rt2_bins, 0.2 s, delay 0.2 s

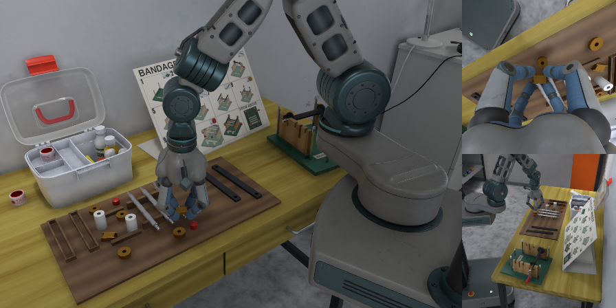R 468 118 76, 5 3 -100, 100 -6 5, 28, tips 0 -23 157, 24 0 157, 0 24 157, -24 0 157. Base. Camera 32 637 624, 44 -73 -52, -86 -52 0

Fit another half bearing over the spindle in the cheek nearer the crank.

0 120 87 134 131 126 105 235 128 128 128 128 128 128 128 129 129 128 128 128 128 128 128
